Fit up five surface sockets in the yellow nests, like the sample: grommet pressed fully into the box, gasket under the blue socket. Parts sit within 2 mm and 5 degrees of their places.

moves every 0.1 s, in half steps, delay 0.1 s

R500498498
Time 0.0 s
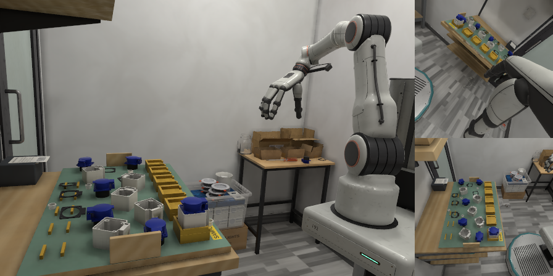C510 R585527553501600500413501452136t521485675i530648677m506649678r482650673l460647646e616456471

hold
Ri501500500m501500500r500485502l500497502
Ri503500500m502500500r501441491l502469509
Rm503500500r502417458l509424494
Ri502501500r503433425l510416454
Rr502471437l506449436
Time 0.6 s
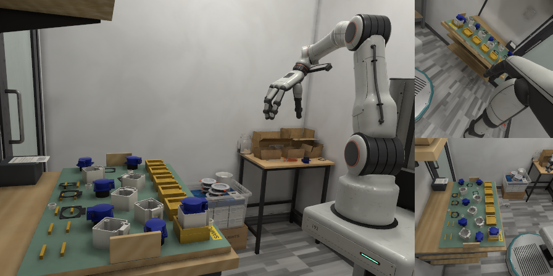C510 R585527554501600500413501452136t521485675i533649677m509649678r484561627l468567635e616456471

Rl501487453
R498500496r501500493l500501482
Ri501499500r500501497l501501493
R488502490t500506502i501494501m500494500l501501495
R473504483t500511501i500490500m500488500
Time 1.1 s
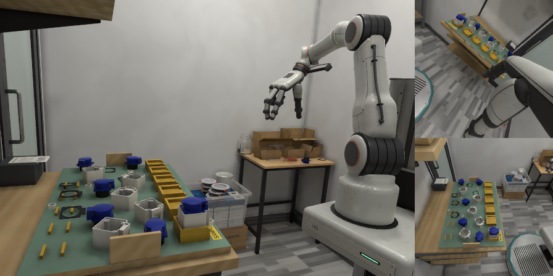C510 R584527553501600500412501452136t521485676i534641679m509647678r486557594l470555586e616456471

R447512470500498500500t500511501i500494499m500488500
R421518454500496500500t500511500i500496498m500488500
R404524443502492500500t500511500i500494499m500488500
R394526437502488500500t500512500i500489500m500488500
R390526437500486502500t500511500i500489500m500488500
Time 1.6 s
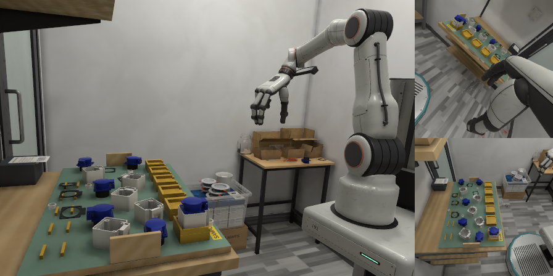C510 R563533541502600501416502447101t522505677i533629678m509626678r486557594l470555585e611454464

R388526437500482504500t500511500i500489500m500488500
R390528435500478504500t500510500i500489500m500489500
R388528433500476502500t500509500i500490500m500495500
R388528435500476502500t500502500i500495500m500497500
R390528437498478504500t500502500i500497500
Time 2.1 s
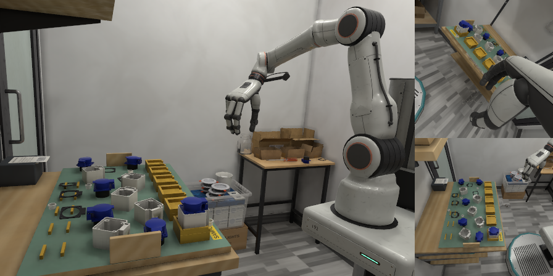C510 R534541524503600501428503431072t522519677i533612678m509613678r486557594l470555585e604455464

R388528435498476504500t500503500i500498500m500497500
R388528435500476504500t501515498i500492499m500492498r500500497l501501497
R388528437500476504500t500503500i500498500m500498500r501500500l500501500
R390528437500478504500t499497500i500502500m500503500r500500501l500500501
R390528437500478504500
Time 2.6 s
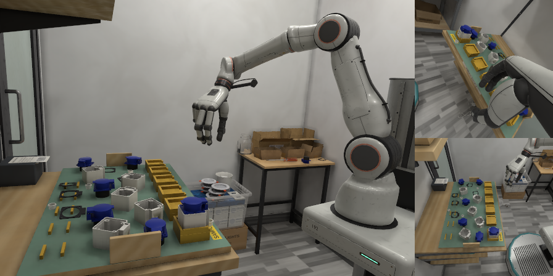C510 R507548509502600501443502418060t522527676i533608678m509608677r486557593l470556584e592459468

R392528437498476504500
R388528437498476504500t500499500
R390530437500478504500
R390530437500480504500
R392528437500482504500
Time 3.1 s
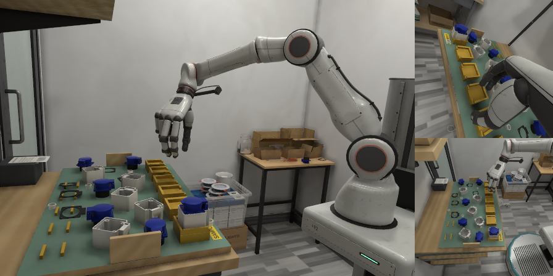C510 R474557490502600501463502407068t521522676i533611678m509612678r486557594l469555585e567473471

R388530437498486504500
R390530437498490504500
R408534449500494504500
R431540460
R459532477
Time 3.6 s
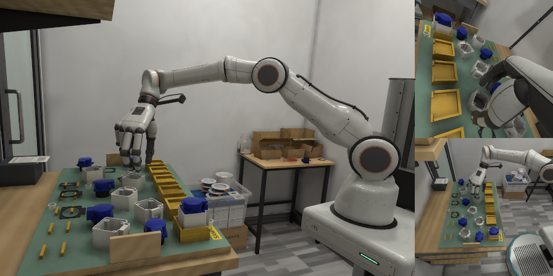C510 R448566475502600501471501404068t521522676i533611678m509612678r486557594l469555585e547494470

hold
R498498500
R502496502500500504500
hold
R502508502
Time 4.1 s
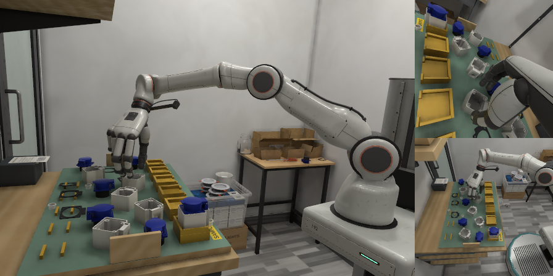C510 R446568474500600501471501404068t521522676i533611678m509612678r486557594l469555585e546495470

R500520506500498502500
R500530506
R500534502t500501500
R502526500t500505500i500495500m500496500
R502514500
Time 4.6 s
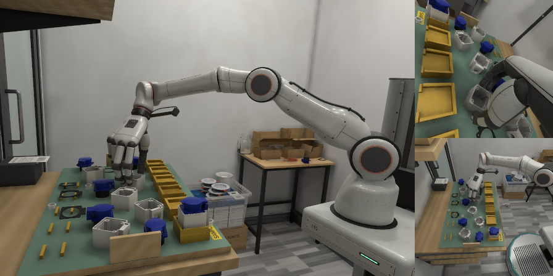C510 R445576475500600500472500404066t521523676i533610678m509611678r486557594l469555585e544498471

Rt500505500i500495500m500496500
Rt500504500i500495500m500496500
Ri500495500m500496500
Rt500499500i500499500m500496500
Ri500501500m500496500
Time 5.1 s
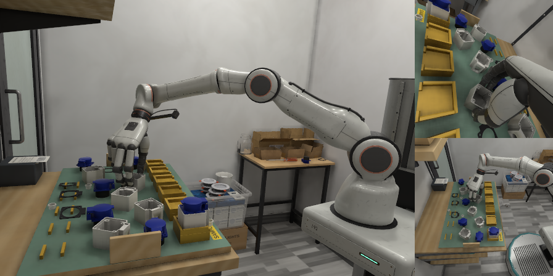C510 R445576476500600501472500404055t521528677i533603678m509604678r486557594l469555585e544498471

R504498498i500499500m500501500
R504494498t501508499i500496499m500499499r500500498l501500499
R504482498t501516498i500492499m500496499r500500496l501501496
R502470500t501518497i499491498m500492498r500500496
R504464502502502500500r500500496l501501496
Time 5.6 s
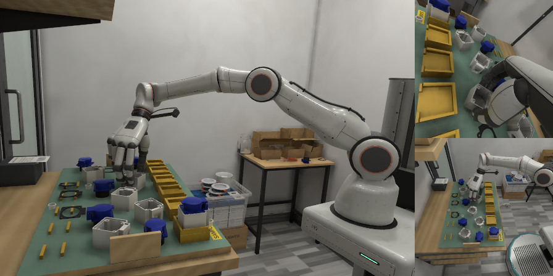C510 R445573475499600500472500404052t521529676i534603678m509603677r486557590l470556581e545497471

R508464506504510494500t501517497i499489498m500491498r500500496l501501497
R523456517511532476500r500501496l501501497
R537454531519554461500r500501496l500501497
R541464537525568459500
R539480539529572463500i499491499r500501496l500501497
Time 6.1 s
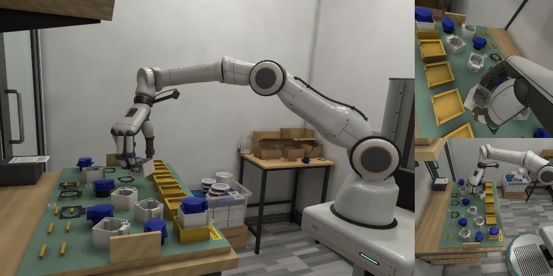C510 R453563482525597509442522421052t521529677i534602678m509603677r486558585l470558576e548490469

R535490543529574469500
R531496547529576475500r500501496l500501497
R528498551529578481500
R522498553532580487500i499490498r499502498
R516498554534580495500
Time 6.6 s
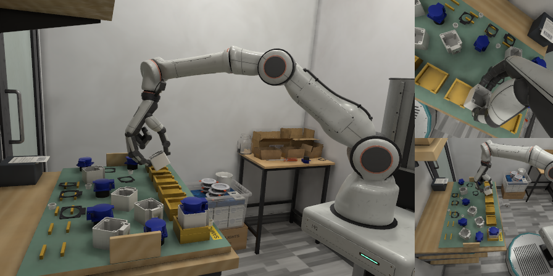C510 R461562495551586503415551488052t521529677i534602678m509603678r486559580l469559573e553483466

R510498554534578501500
R506496556532576509500
R500496558533574517500
R494494556531570523500
R490496556529568527500
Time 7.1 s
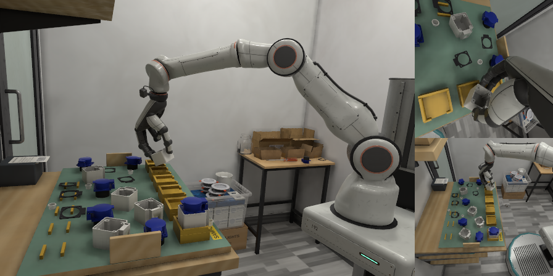C510 R461561508542591493425539554052t521529677i534602678m509603678r485560580l469559573e558478464

R488498560527562533500
R486500564525558537500
R486508560521550537500
R488522552517540533500
R491526534511526526500
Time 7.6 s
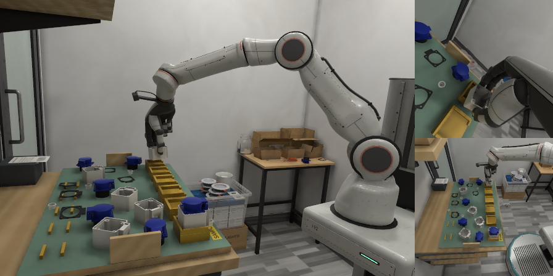C510 R455563525508600498459505591052t521529677i534602678m509603678r485560580l469559573e562473462

Rt503518497r500501499
R502502502
R502498498502500500500
hold
hold
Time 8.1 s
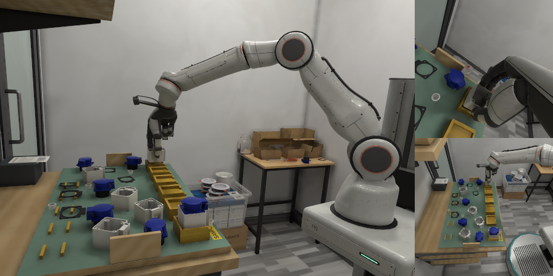C510 R453566528499600501466499594052t522529677i534602678m509602677r486561579l469559573e562473463

R504504502
R504510506502502498500
R504518504
R502522500500502500500t501513498i499493499m500495499
R502514498t500505500i500498500m500498500
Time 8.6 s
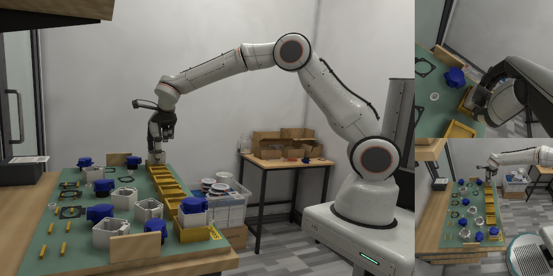C510 R454569529500600501467499594052t522529677i534602678m509602677r486561579l469559573e561474463

R502504500t500499500i500501500m500501500
Rt500499500i500501500m500501500
Rt500499500i500502500m500502500
Rt500498500i500503500m500503500
Rt500495500i500507500m500506500r500499502l500499502
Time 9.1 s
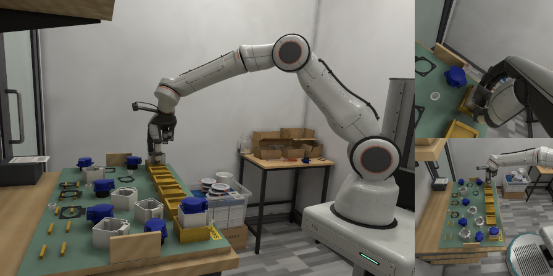C510 R453570529500600501468499595057t522526677i534604678m509604678r486561579l469559573e561475463

Rt500494500i500507500l500500504
R502498498t500497500i500504500m500504500r500497508l500499505
R504496498r500498506l502496506
R504496496l502497507
R504496498r500500503l501499505
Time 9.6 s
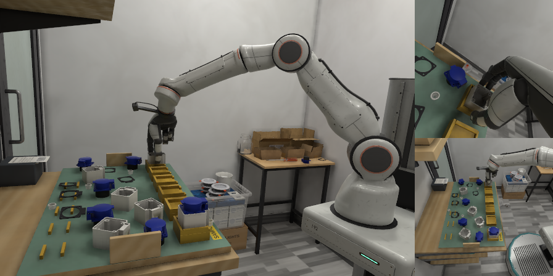C510 R454570529500600501468499595068t522521677i534611678m509611678r486558587l470555581e561474463

Rr500500503l500500503
Rr500500503l500500502
Rr500500503
R502484498r500500503
R500460498
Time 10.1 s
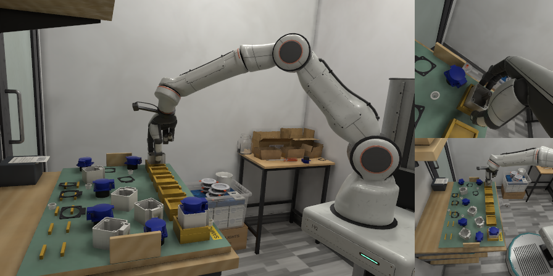C510 R454570529500600501468499595068t522521677i534611678m509611678r486558592l469555584e561474463

R479450481500496500500r500499502
R442462450500490500500
R414486427500484500500
R399498415500478500500
R401502415500476500500
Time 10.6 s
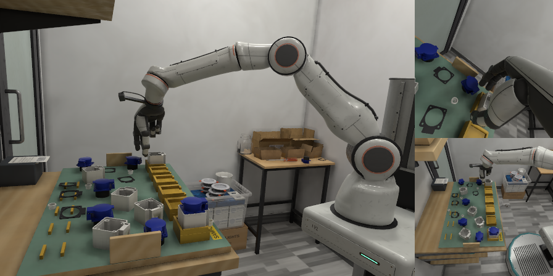C510 R437562515500600501458499591068t522521677i534611678m509611678r486557594l469555584e554480459

R399504415500474502500
R406504421500476502500
R418504430498482504500
R424504438498484504500
R438514450500488504500
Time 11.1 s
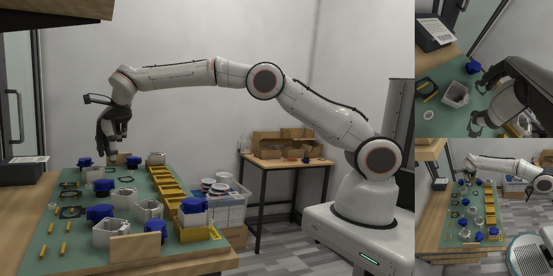C510 R413564495501600501441500581068t522521677i534611678m509611678r486557594l469555584e539499454

R451526457500490502500
R469520473
hold
hold
hold
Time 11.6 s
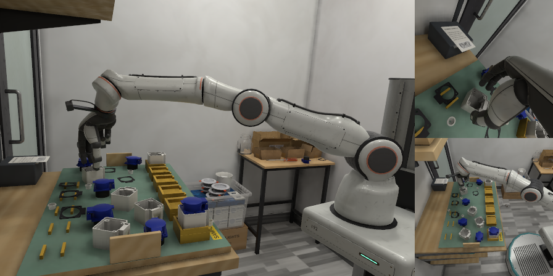C510 R406568489500600501437499578068t522521677i534611678m509611678r486557594l469555584e533513452

R502514500
R502528500
R504534500
R504528498500500502500t500503500i500496500m500497500
R504516498t500506500i500494500m500495500
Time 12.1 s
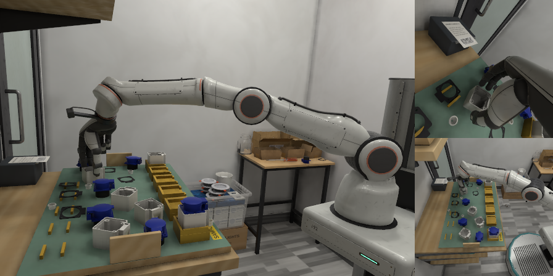C510 R406575489500600501437499578067t522522677i534610679m509610678r486557594l469555584e534511452

R502506500i500494500m500495500
Rt499505500i500493500m500495500
Rt499504500i500493500m500495500
R504496498t500500499i499498500m500495500
Rt500502499i499497499m500499500
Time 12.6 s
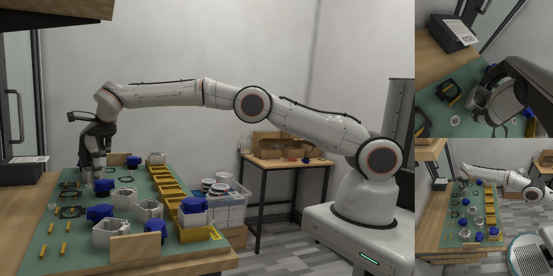C510 R406576489499600501437499578054t521526677i534602679m509603678r486557594l469555584e534510452

Rt501509499i499495499m500498499r500501498l501500499
R502496500t501517497i499492498m500496498r500500496l501501496
R502484500t502520497i499490498m500493498r500500496
R504470500r500500496l501501496
R508466500i499489498m499492498r500500496l501501497
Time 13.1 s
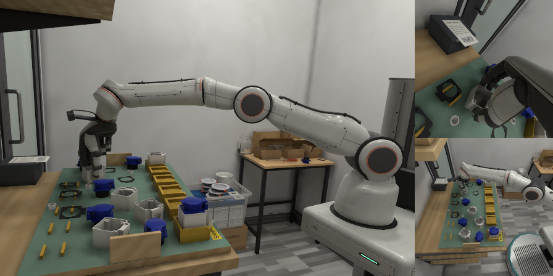C510 R406573489499600501437499578052t521529676i534601678m509602678r486557589l470557580e534510452

R514474502t501518497r500500496l501501497
R534482509500504500500r500501496l500501497
R552482514500508500500r500501496l500501497
R565480516500508500500
R575482518500512500500r499501496l500501497
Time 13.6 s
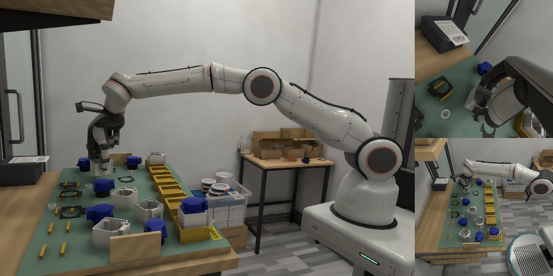C510 R415568491499600501440499580052t521529677i534601678m509602678r486558583l470558575e542494453

R593484523500518500500
R607486527500520498500
R613486529498522498500r500502499l500500499
R619488530500524496500
R621488530500522496500
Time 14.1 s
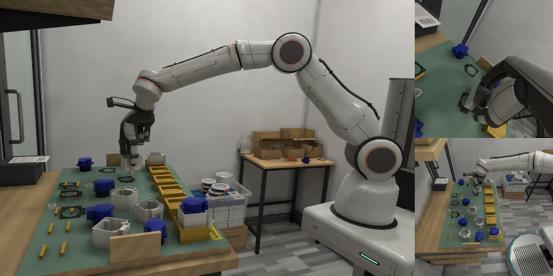C510 R443565499498600501457499590052t521529677i534601678m509602678r486560580l469559573e561472452

R607494527500518496500r499502499
R585506521500514496500
R556512514500508496500
R526508507
hold
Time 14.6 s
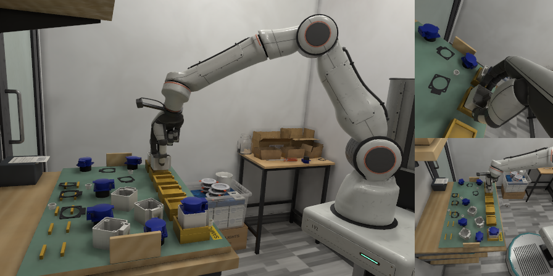C510 R462566504498600500466499594052t521529677i534601678m509602678r485561580l469559572e572464452

hold
hold
hold
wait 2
R502498500
hold
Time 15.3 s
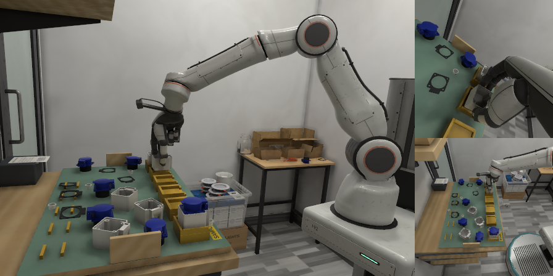C510 R462566504500600500466499594052t521529677i534601678m509602678r485561580l469559572e572464452

hold
R500502502500504500500
R498506504500506500500
R500516502
R502522500t501514498i499492499m500494499
R502516500t500505500i500497500m500498500
R502504500t500499500i500501500m500501500
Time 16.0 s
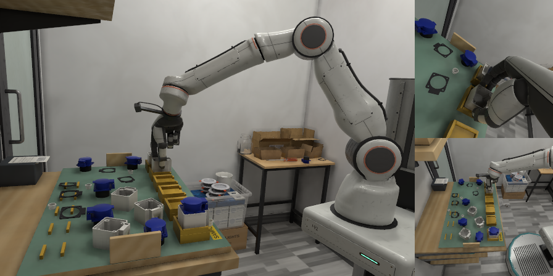C510 R461570505500600500469500595052t521528677i534601679m509602678r485561580l469559572e569466453

R502498498t500499500
Rt500499500i500502500m500502500
Rt500498500i500502500m500502500
Rt500495500i500507500m500506500r500499502l500499502
R502498500i500508500m500506500r500500505
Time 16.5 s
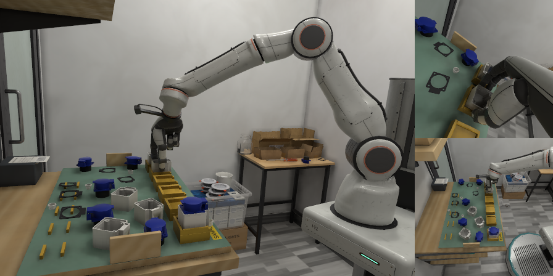C510 R461570505500600500469499595057t520526677i534604679m509605678r485561580l469559572e569466453

Ri500505500r500497508l501498507
Rt501500500m500503500r500499505l501499504
Rr501496506l502497505
Rm500503500r501497505l501498504
Rl501498504
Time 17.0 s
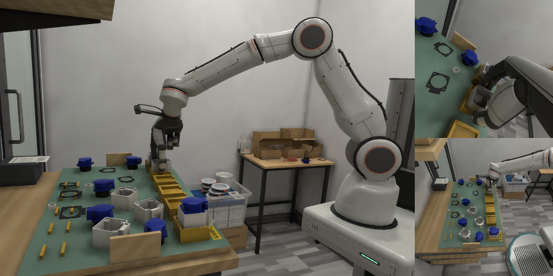C510 R461570505500600501469499595066t521522677i534611679m509609678r486557589l470555580e569466453

Rm500504501r500500503
Rr499501502l500501502
R502486500
R502468500m501504500l500501501
R502462500t500499500
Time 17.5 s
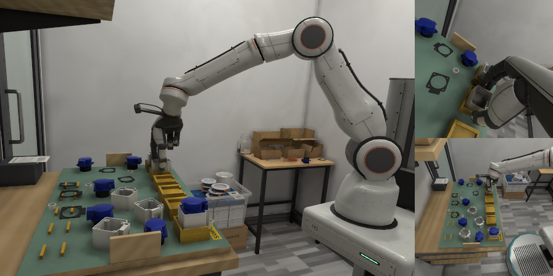C510 R461567505500600501469499595068t521522677i534611679m509613678r486557594l469555584e570465453

R502470494m500499500l501500501
R493480458500486500500
R479484411500468500500
R472488379500450500500
R472498369500436500500
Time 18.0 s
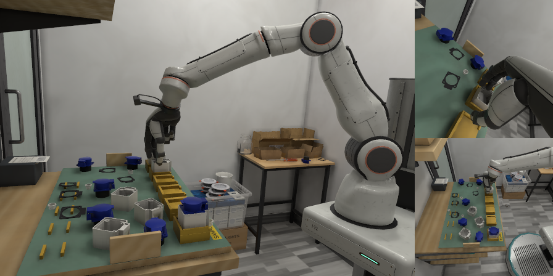C510 R458562492500600501454499589068t521522677i534611679m509612678r486557594l470555585e573463450

R472502365500426502500
R472504367498426502500
R472504369498430502500
R470504369496434502500
R475512389496450502500
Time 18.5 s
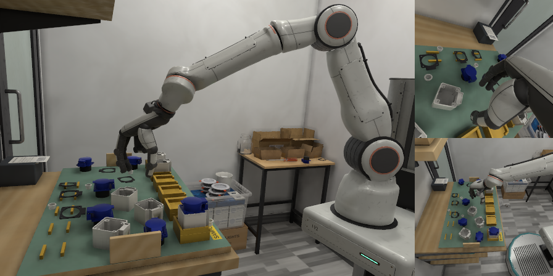C510 R450564453500600502407499537069t521521677i534611679m509612678r486557594l470555585e578460442

R481524417496468502500
R491524452496482500500
R497510482
hold
hold
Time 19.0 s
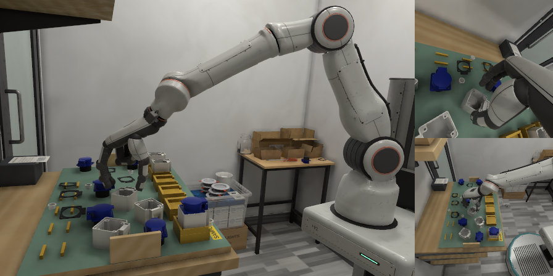C510 R447568441500600501402500521069t521521677i534611679m509612678r486557594l470555585e575462441

hold
hold
R502514500
R502528500
R504536500
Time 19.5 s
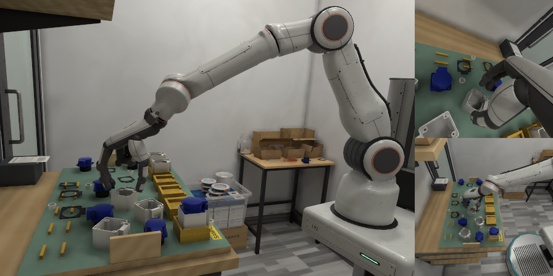C510 R447571441500600500402500522069t521521677i534611679m509612678r486557594l470555585e573462441

R502532500500498502500t500503500i500496500m500496500
R502520502t500505500i500494500m500494500
R502506502t500505500i500493500m500494500
Rt500505500i500493500m500494500
Rt500504500i500493500m500494500
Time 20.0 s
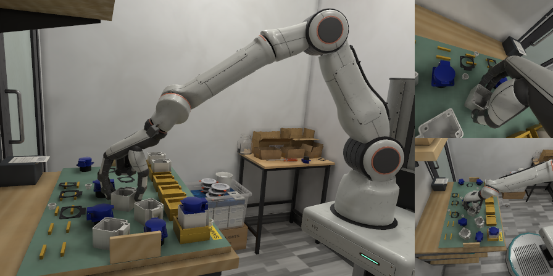C510 R447576441499600500402499521056t521526677i534603679m509605678r486557594l470555585e572463441

Rt500500499i500498500m500494500
Rt500501499i500497499m500499499
R502496500t501509499i499494499m500498499r500500498l500500499
R504484500t501517498i499492498m500495498r500500496l501500496
R504470500t502521497i499490498m500492498r500500496
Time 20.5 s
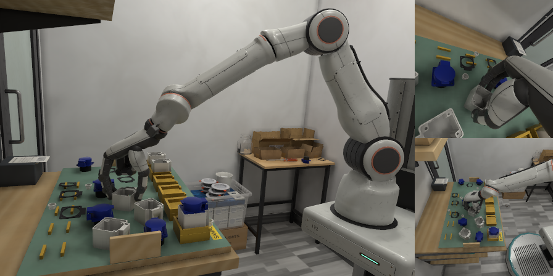C510 R447575441499600500402499521053t521527677i534600678m509602678r486557592l470555583e572463441

R504466500500502500500t501519497r500500496l501501496
R508470504498508496500i499489498m499491498r500500496l501501496
R529466517494532488500t502519497r500501496
R553462530491556482500r500501496l500501497
R571468538496570484500r500501496l500501497
